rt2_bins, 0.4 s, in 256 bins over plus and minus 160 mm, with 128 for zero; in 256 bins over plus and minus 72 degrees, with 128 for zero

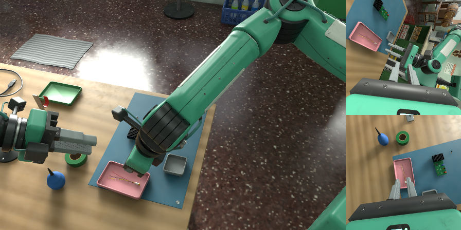R 518 232 111, 39 24 -89, 51 -86 0, 18. L 542 308 236, -41 -76 -51, -24 -45 86, 22. Camera 167 387 722, 51 -42 -76, -64 -77 0

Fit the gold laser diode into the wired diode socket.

0 128 128 136 128 128 128 212 128 128 128 128 128 128 204
